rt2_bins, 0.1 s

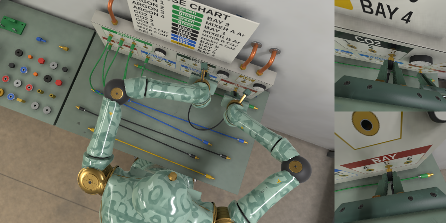R 617 -172 913, 64 1 -77, 2 -100 0, 15. L 617 -5 1028, 64 0 -77, 0 -100 0, 15. Base. Camera 255 35 2072, 15 5 -99, 35 -94 0

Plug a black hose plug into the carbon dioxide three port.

0 128 128 128 128 128 128 255 128 128 128 128 128 128 254 128 128 128
